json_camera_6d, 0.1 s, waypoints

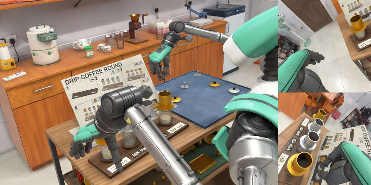R 93 -65 1199, 8 90 44, -83 30 -47, 0, tips 15 35 124, 16 54 126, 6 44 72, -10 40 64, -21 39 58. L -93 164 697, 7 90 44, 79 21 -57, 96, tips 15 12 123, 21 -106 124, 4 -106 125, -13 -107 122, -28 -104 102. Base. Camera 685, -7 -90 -43
{"right": {"position": [0.093, -0.065, 1.199], "rotation": [0.551, 0.328, -0.767, -0.831, 0.300, -0.469], "gripper": 0.000, "thumb": [0.015, 0.035, 0.124], "index": [0.016, 0.054, 0.126], "middle": [0.006, 0.044, 0.072], "ring": [-0.010, 0.040, 0.064], "little": [-0.021, 0.039, 0.058]}, "left": {"position": [-0.093, 0.164, 0.697], "rotation": [0.605, -0.386, 0.697, 0.793, 0.215, -0.570], "gripper": 0.096, "thumb": [0.015, 0.012, 0.123], "index": [0.021, -0.106, 0.124], "middle": [0.004, -0.106, 0.125], "ring": [-0.013, -0.107, 0.122], "little": [-0.028, -0.104, 0.102]}, "base": [0.000, 0.000, 0.000]}

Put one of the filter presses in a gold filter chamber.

{"right": {"position": [0.108, -0.080, 1.236], "rotation": [0.344, 0.388, -0.855, -0.936, 0.215, -0.278], "gripper": 0.013, "thumb": [0.015, 0.027, 0.125], "index": [0.015, 0.067, 0.126], "middle": [0.006, 0.044, 0.074], "ring": [-0.010, 0.040, 0.066], "little": [-0.021, 0.039, 0.060]}, "left": {"position": [-0.093, 0.163, 0.697], "rotation": [0.596, -0.387, 0.703, 0.799, 0.207, -0.564], "gripper": 0.096, "thumb": [0.015, 0.012, 0.123], "index": [0.021, -0.106, 0.124], "middle": [0.004, -0.106, 0.125], "ring": [-0.013, -0.107, 0.122], "little": [-0.028, -0.104, 0.102]}, "base": [0.000, 0.000, 0.000]}
